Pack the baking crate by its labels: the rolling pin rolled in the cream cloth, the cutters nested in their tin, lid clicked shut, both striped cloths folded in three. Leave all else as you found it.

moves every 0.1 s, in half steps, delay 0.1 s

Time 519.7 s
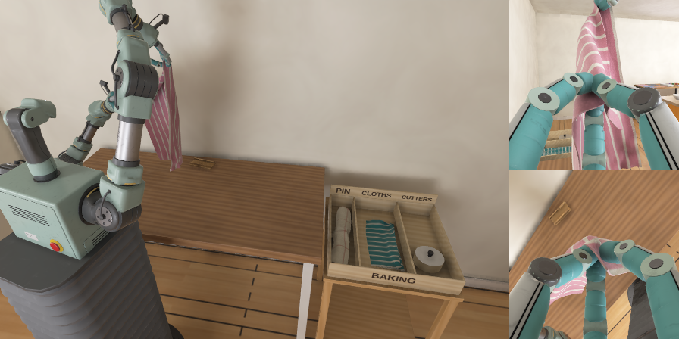C533 R420572534535582545496550413000t500496648i510508648m495505648e421563452 L376610559581456463444456430000t500504648i506496649m489494649e290686550

hold
L501498496500500502500
hold
hold
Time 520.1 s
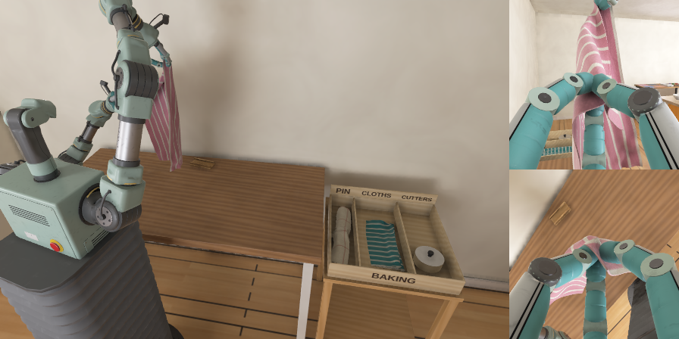C533 R420572534535582545496550413000t500496648i510508648m495505648e421563452 L376610559581456463444456430000t500504648i506496649m489494649e290686550

hold
hold
hold
hold
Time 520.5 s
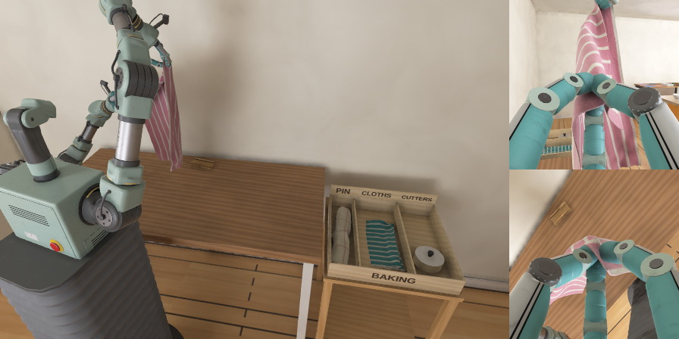C533 R420572534535582545496550413000t500496648i510508648m495505648e421563452 L376610559582456463444455430000t500504648i506496649m489494649e290686550

hold
hold
R501500496500504500500 L498500489
R502504499500508500500 L496504481
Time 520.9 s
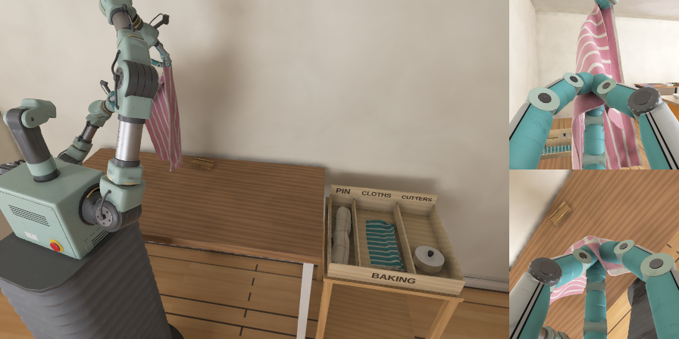C533 R420572534535582545496550413000t500496648i510508648m495505648e421563452 L376610559582456463444455430000t500504648i506496649m489494649e290686550

R502510499500516500500 L495510468
R504514501500520500500 L495514462502498500500
R504516501500524500500 L496518456
R506516501500524500500 L498518454
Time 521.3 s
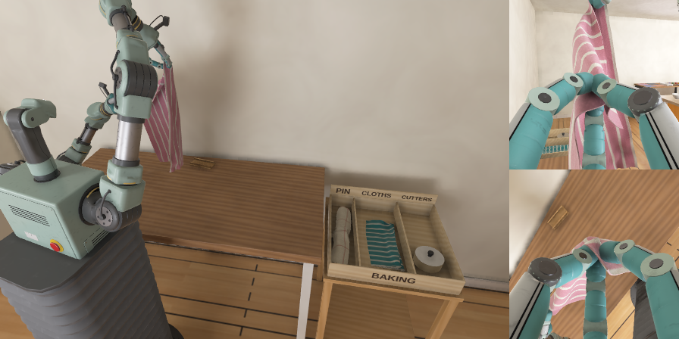C533 R421574534538582542490549414000t500496648i510508648m495505648e420563453 L376612555582456463444455430000t500504648i506496649m489494649e288688549

R506518501500526500500 L500520455
R508518502500526500500 L502520457
R508518502500526500500 L504522458
R506516501500524502500 L503520460500498502500
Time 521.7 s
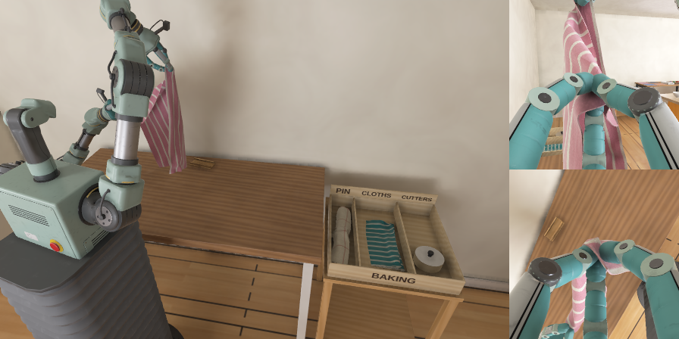C533 R422577535543582537479549416000t500496648i510508648m495505648e418563456 L375615549582457463445455430000t500504648i506496649m489494649e285692546

R506516499500524502500 L505520460
R508516500500524500500 L505520462
R508518500500524500500 L507522463502500500500
R510518502500526500500 L508524465502498500500
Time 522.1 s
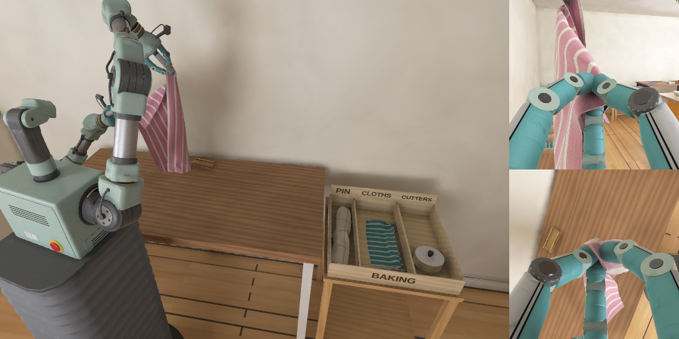C533 R423580536548583529465549420000t500496648i510508648m495505648e416563459 L376619542583457464446454429000t500504648i506496649m489494649e283695544

R510516502500524500500 L510524465
R510516502500526500500 L512524468
R508516502500524500500 L511524470
R508516502500524502500 L513524470502498500500
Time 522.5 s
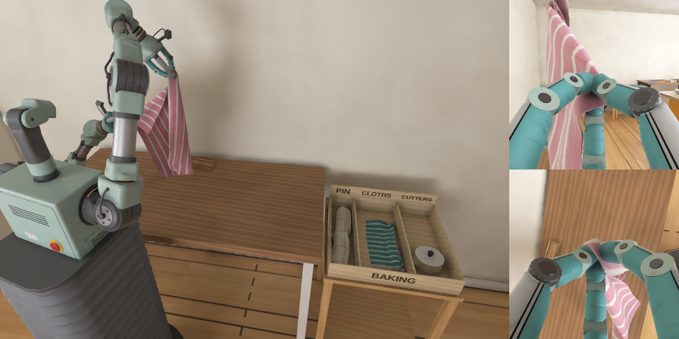C533 R424584537552583522454549426000t500496648i510508648m495505648e413564462 L378624537583457465447455428000t500504648i506496649m489494649e282699542

R510518502500522502500 L515524471
R512518501500522502500 L519526472
R512518501500522500500 L521526470500498500500
R514518501500522500500 L525528471
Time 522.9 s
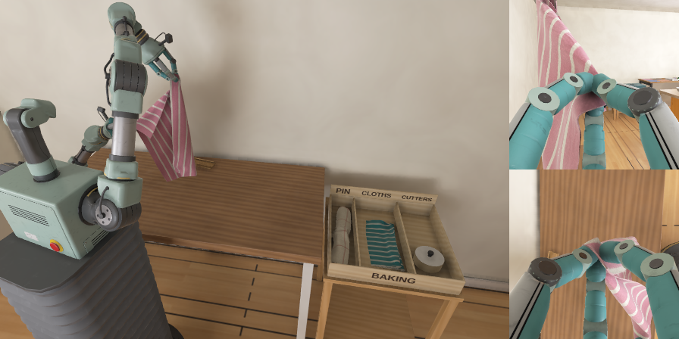C533 R426587537553583515444548432000t500496648i510508648m495505648e411566466 L380628533584458465447455428000t500504648i506496649m489494649e282702539

R514518503500520500500 L530528470500496500500e506512491
R514518501501520502500 L532528470e510512492
R514518501501520502500 L535530471e514512491
R514518501501520502500 L537530472500498502500e521518489
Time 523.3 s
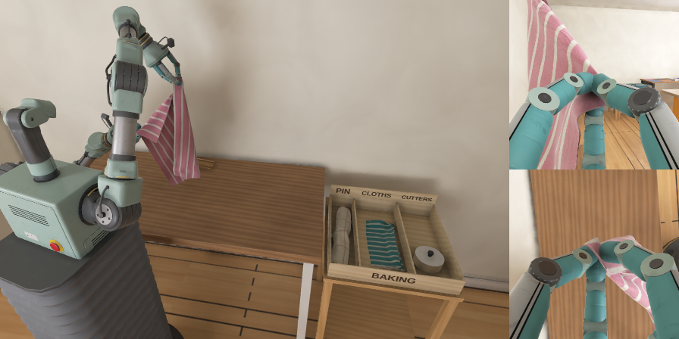C533 R428590538555583508435548440000t500497648i510508648m495505648e410567469 L385634528584457467449455427000t500504648i506496649m489494649e283704538

R514518503500520502500 L539530472e524520487
R514518503500520502500 L539530474500496500500e526520488
R512516503500522502500 L538530476
R510514500500522500500 L538532480
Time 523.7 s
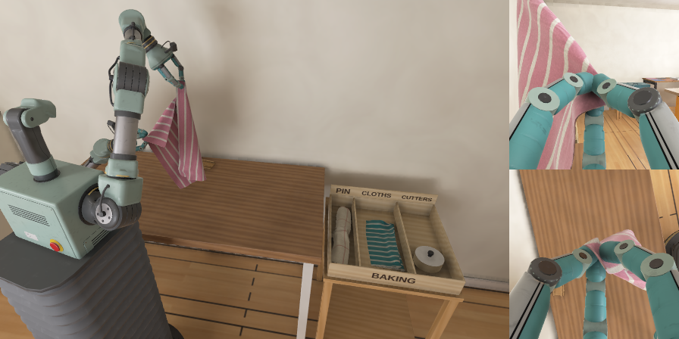C533 R430593539554584502429547448000t500496648i510508648m495505648e410569473 L390638525585458468449455427000t500504648i506496649m489494649e287707536

R508514500500520500500 L537530482501498502500
R506512499500518500500 L536530486500498502500
R508510500500514502500 L535528490500496500500
R506510499500510502500 L536530496
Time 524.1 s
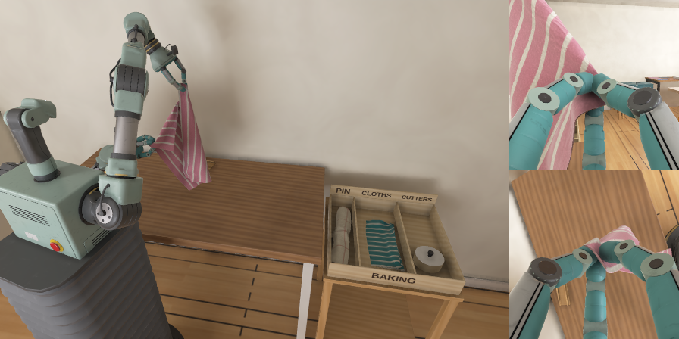C533 R432597540553584495422546458000t500497648i510508648m495505648e408572477 L397645522585458469451455426000t500504648i506496649m489494649e291710534

R506508499501508502500 L536530502500498498500
R505508497 L537530509500498498500
R505508497502506500500 L538528513
R505508497500506500500 L539528519499496498500
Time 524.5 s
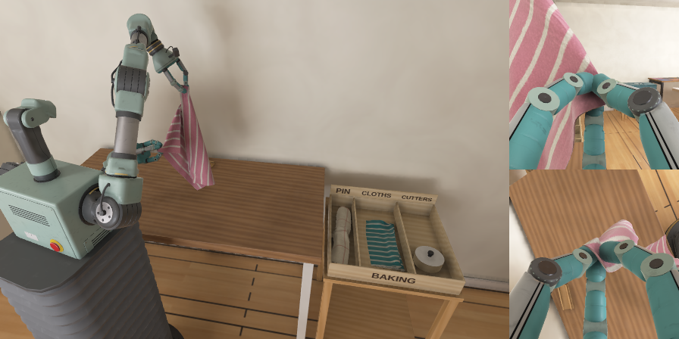C533 R433598540552585492420546462000t500497648i510508648m495505648e408573479 L403650522585457470451455425000t500504648i506496649m489494649e296715529

R504508499500506500500 L540528524
R502506499500506502500 L538528530
R500506498 L536526531500498500500
R500504498500504502500 L534524531
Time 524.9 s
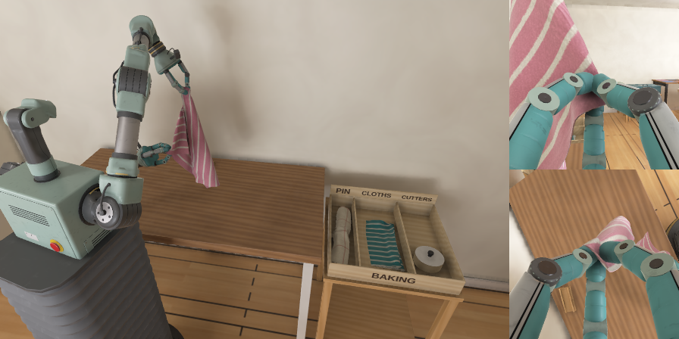C533 R434600541551585490418545465000t500496648i510508648m495505648e409574480 L410656527585455472452455425000t500504648i506496649m489494649e303718525

L527518525500498498500
R501500496502504500500 L521514517
L512506509
hold
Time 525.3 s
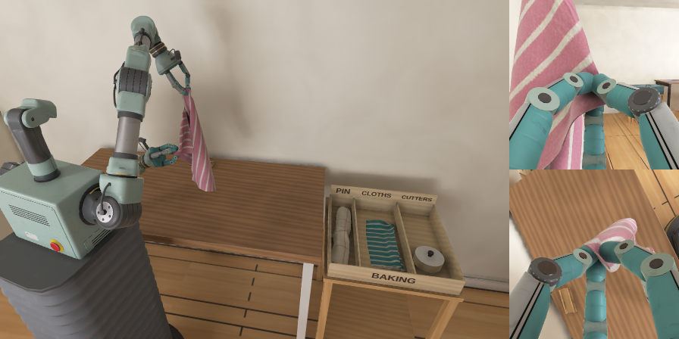C533 R434601541550586489417545467000t500496648i510508648m495505648e408575481 L415660532585455473452456424000t500504648i506496649m489494649e309719523

R499498496500500500500
hold
hold
hold
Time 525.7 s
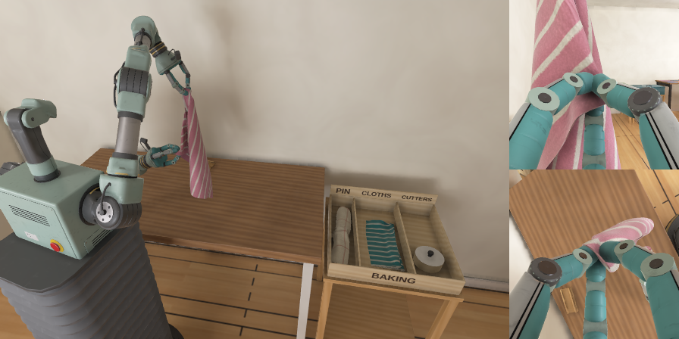C533 R434600541550586489417545467000t500496648i510508648m495505648e408575481 L416660533585455473452456424000t500504648i506496649m489494649e310719522

hold
hold
R499500494
R497500493
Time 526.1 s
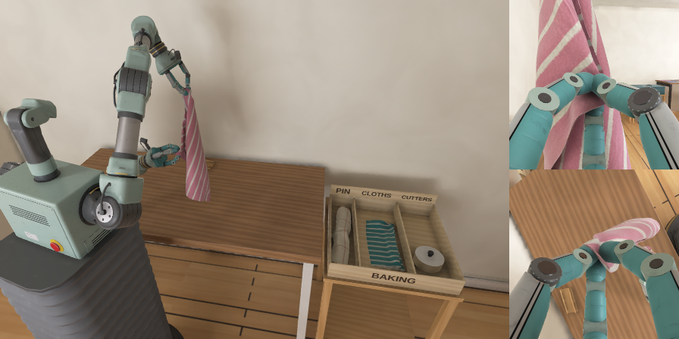C533 R434601541550586489417545467000t500496648i510508648m495505648e408575481 L416660533585455473452456424000t500504648i506496649m489494649e310719522

hold
hold
hold
L499498498
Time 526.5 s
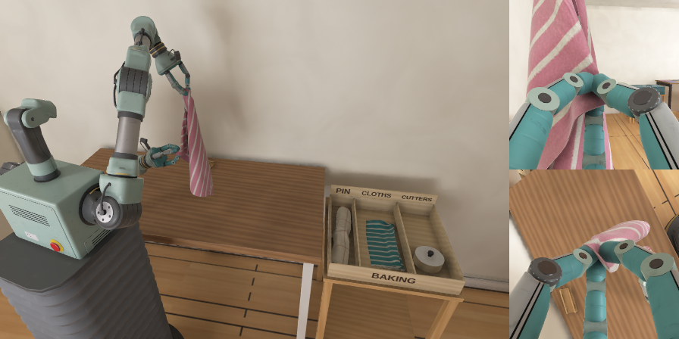C533 R434601541550586489417545467000t500496648i510508648m495505648e409575481 L416660533585455473452456424000t500504648i506496649m489494649e310719522

hold
hold
hold
hold
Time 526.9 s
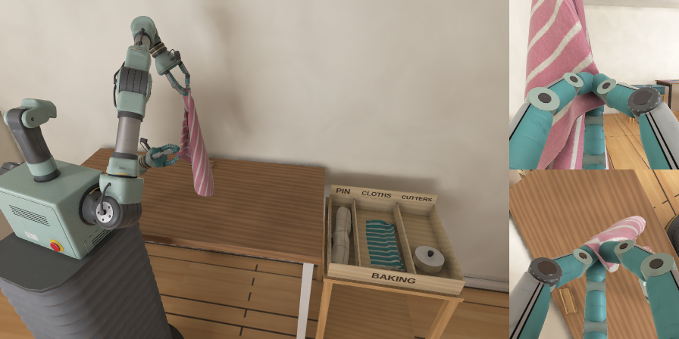C533 R434601541550586489417545467000t500496648i510508648m495505648e409575481 L416660533585455473452456424000t500504648i506496649m489494649e309719522

hold
hold
hold
hold
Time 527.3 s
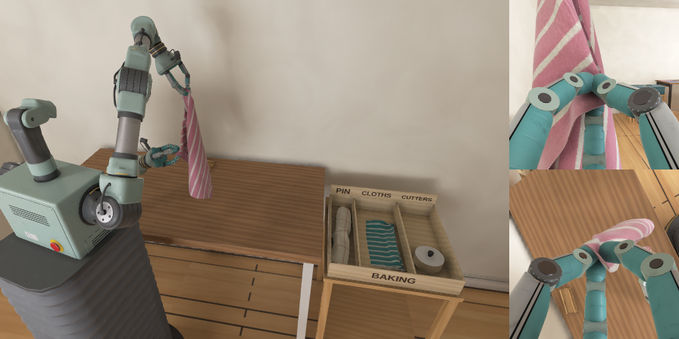C533 R434601541550586489417545467000t500496648i510508648m495505648e409575481 L416660533585455473452456424000t500504648i506496649m489494649e309719522

hold
hold
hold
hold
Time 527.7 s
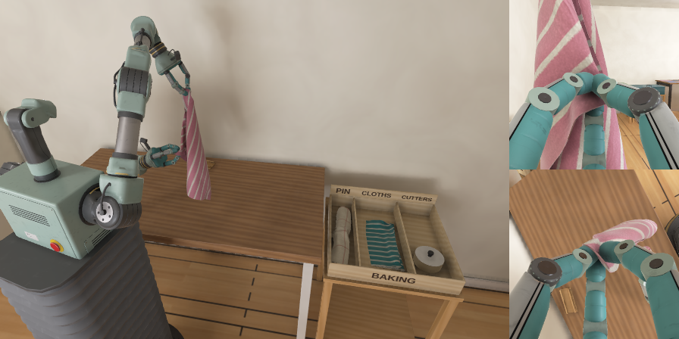C533 R434601541550586489417545467000t500496648i510508648m495505648e409575481 L416660533585455473452456424000t500504648i506496649m489494649e309719522

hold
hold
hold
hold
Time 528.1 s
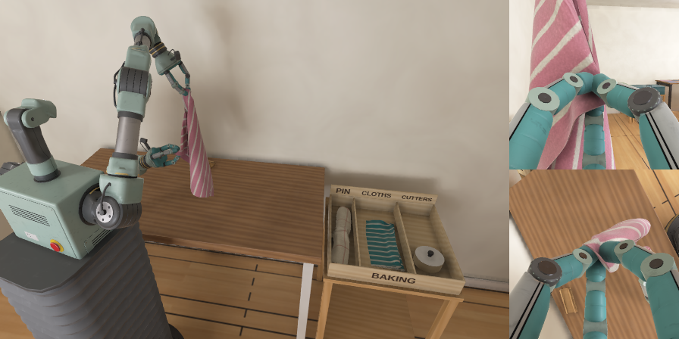C533 R434601541550586489417545467000t500496648i510508648m495505648e409575481 L416660533585455473452456424000t500504648i506496649m489494649e309719522

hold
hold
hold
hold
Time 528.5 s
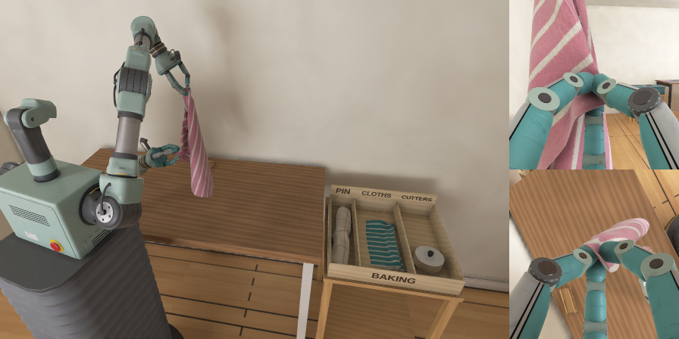C533 R434601541550586489417545467000t500496648i510508648m495505648e409575481 L416660533585455473452456424000t500504648i506496649m489494649e309719522

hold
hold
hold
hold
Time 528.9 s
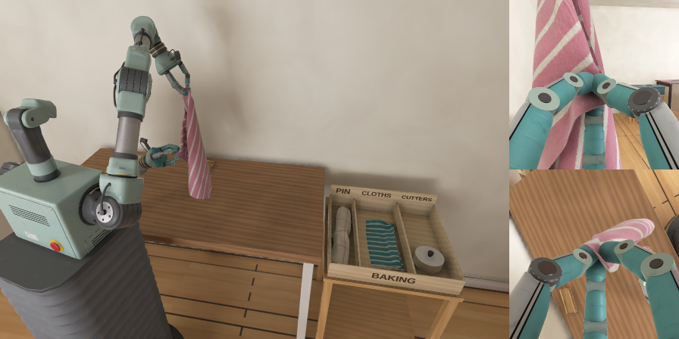C533 R434601541550586489417545467000t500496648i510508648m495505648e409575481 L416660533585455473452456424000t500504648i506496649m489494649e309719522

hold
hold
L501498506500502500500
L500498516500504500500
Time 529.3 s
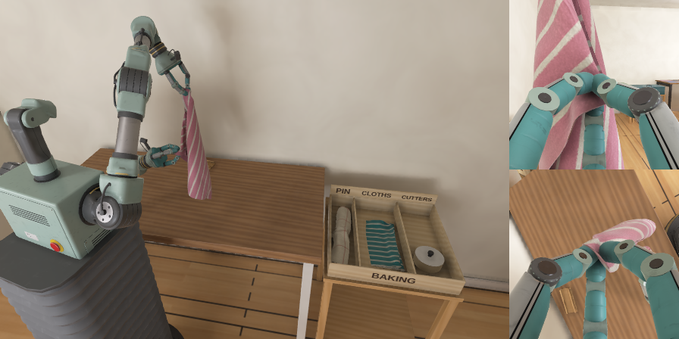C533 R434601541550586489417545467000t500496648i510508648m495505648e409575481 L416660533585455473452456424000t500504648i506496649m489494649e309719522

L501498529500506500500
L502500537500508500500
L504500542500508500500
L504500542500510500500
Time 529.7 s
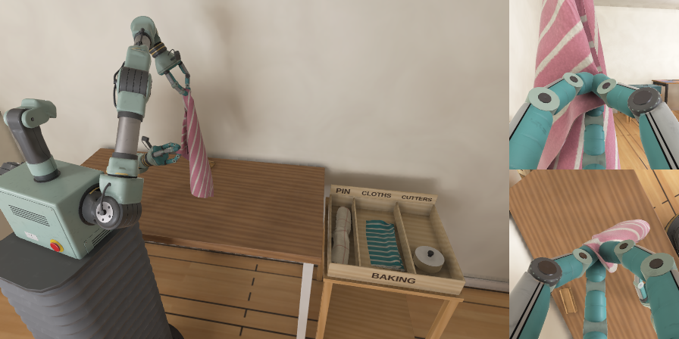C533 R434601541550586489417545467000t500496648i510508648m495505648e409575481 L416660537584455470450456426000t500504648i506496649m489494649e311718524

L509498541500510500500
L513500540500510500500
L516498539500508500500
L516498537500508500500
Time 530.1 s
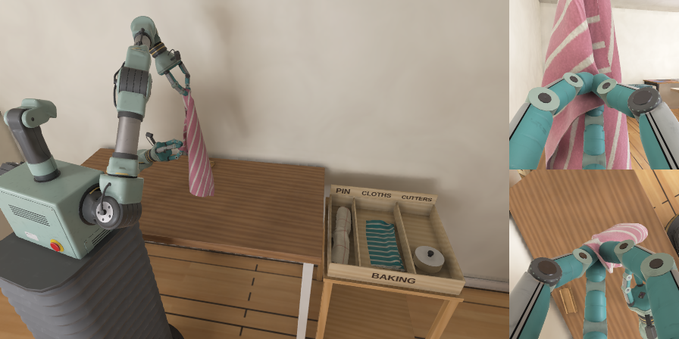C533 R434601541550586489417545467000t500496648i510508648m495505648e409575481 L417661544582455466446456429000t500504648i506496649m490494649e315714528

L514498530500506500500
L511496523
hold
hold
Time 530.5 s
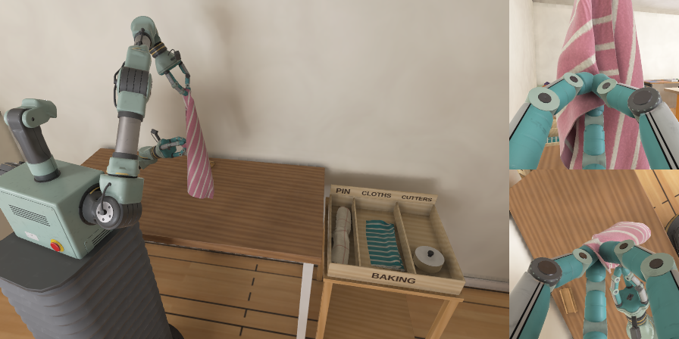C533 R434601541550586489417545467000t500496648i510508648m495505648e409574481 L420661550581454462443456431000t500504648i506496649m490494649e319709531

L499498498
hold
hold
L499498498500502500500
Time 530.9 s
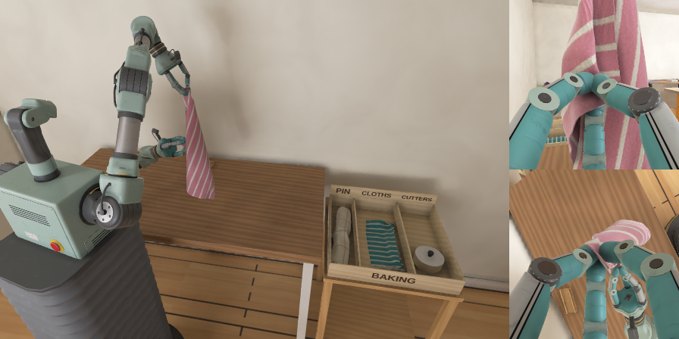C533 R434601541550586489417545467000t500496648i510508648m495505648e409574481 L420661551581454462443456431000t500504648i506496649m490494649e320708532

hold
hold
Lt500485490i480512485m520511486
Lt500504498i496503493m506503494
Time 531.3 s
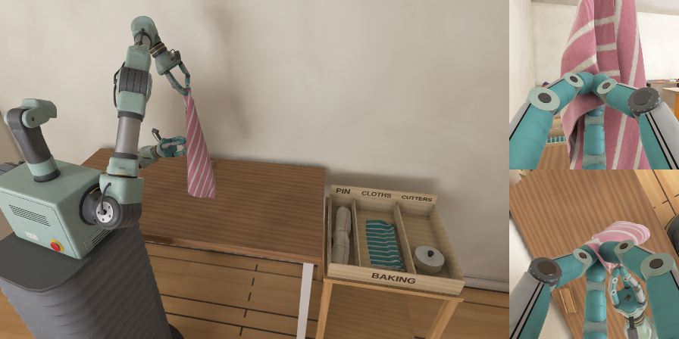C533 R434601541550586489417545467000t500496648i510508648m495505648e409574481 L420661551580454462442455432000t500504648i506496649m490494649e320708532

Lt500518499i513493497m491495498
Lt500521499i518489499m486492499
Lt500520499i519489500m485491500
Lt500509500i510494501m492495501
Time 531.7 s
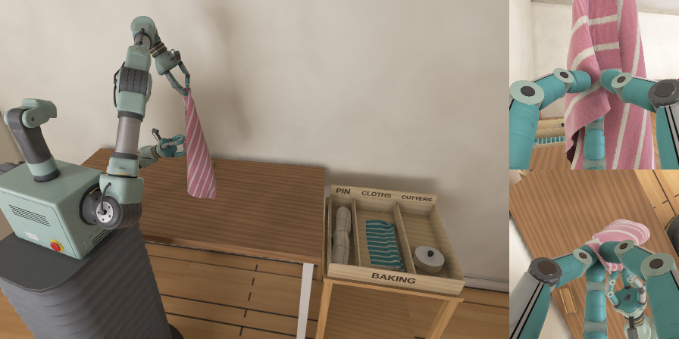C533 R434601541550586489417545467000t500496648i510508648m495505648e409574481 L420661551580454462442456432021t500520647i515492646m484491646e320708532

Lt500503500
hold
hold
hold
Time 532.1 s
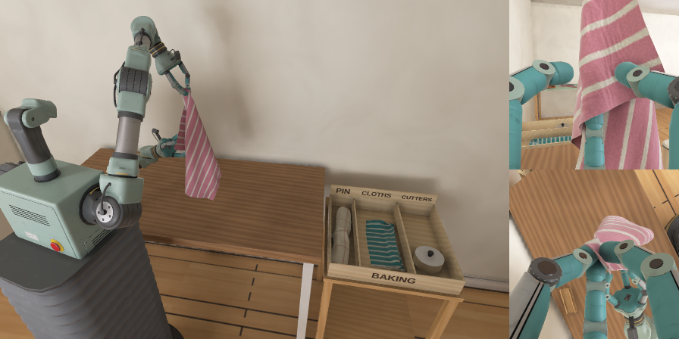C533 R434601541550586489417545467000t500496648i510508648m495505648e409574481 L420661551580454462442456432041t500529647i525486647m475486647e320708532

hold
hold
L494502499501500502500
L487508501
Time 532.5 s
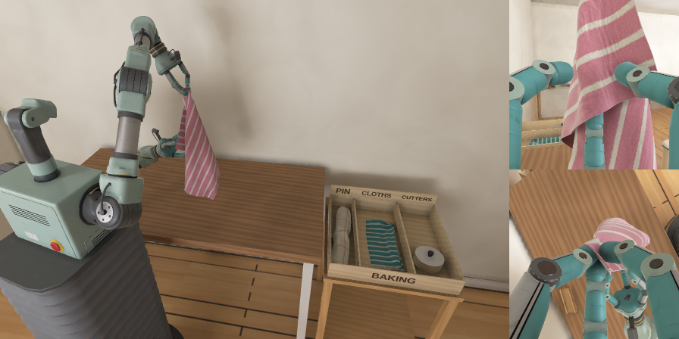C533 R434601541550586489417545467000t500496648i510508648m495505648e409574481 L420661551580454462442456432041t500529647i525486647m475486647e320708532

L476518505503500505500
L468524507504500507500
L463524508499502514500
L464518504489504520500
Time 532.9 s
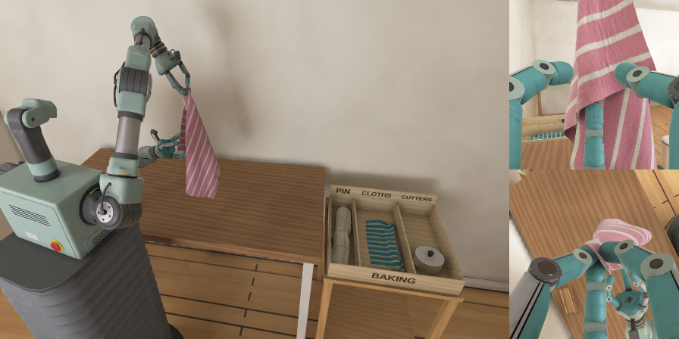C533 R434601541550586489417545467000t500496648i510508648m495505648e409574481 L417664552581457461443455431041t500529647i525486647m475486647e316709533

L467508500478506526500
L469500499473508529500
L469496499470508530500
L471496499470508532500
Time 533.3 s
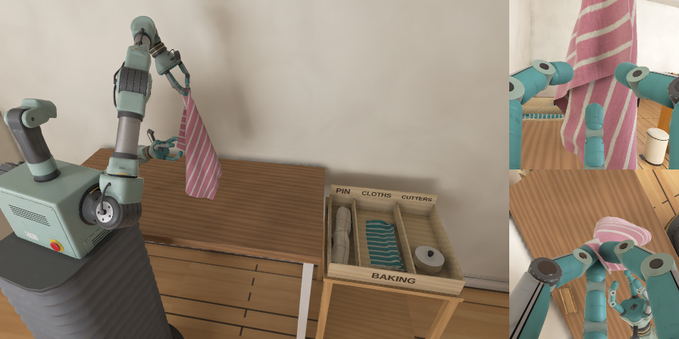C533 R434601541550586489417545467000t500496648i510508648m495505648e409574481 L412667553586464463448441438041t500529647i525486647m475486647e307709534

L471498499470508532500
L472498497470508532500
L472498497470510532500
L472496497470510532500
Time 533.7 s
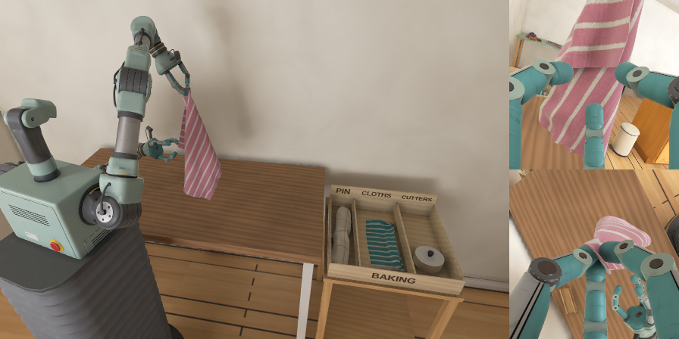C533 R434601541550586489417545467000t500496648i510508648m495505648e409574481 L408667553589473464457425450041t500529647i525486647m475486647e298705538

L473496500470508532500
L473496500470508532500
L476496498468506532500
L478496497466506529500
